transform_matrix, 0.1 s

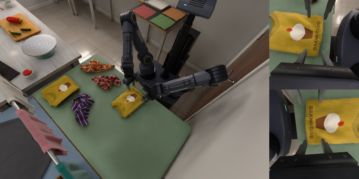R 325 -121 862, 0 21 -98, 100 0 0, 49. L 326 20 863, 0 -37 -93, -100 0 0, 50. Base. Camera 770 219 1747, -43 -29 -86, -65 75 7
right matrix: 0.004 1.000 0.000 0.325 0.978 -0.004 0.208 -0.121 0.208 -0.001 -0.978 0.862; gripper: 0.049
left matrix: 0.006 -1.000 -0.003 0.326 -0.928 -0.004 -0.372 0.020 0.372 0.005 -0.928 0.863; gripper: 0.050
base: 0.000 0.000 0.000

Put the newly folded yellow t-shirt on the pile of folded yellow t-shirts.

right matrix: 0.005 1.000 0.000 0.323 0.978 -0.005 0.208 -0.120 0.208 -0.001 -0.978 0.858
left matrix: 0.005 -1.000 -0.003 0.325 -0.928 -0.004 -0.372 0.020 0.372 0.005 -0.928 0.858
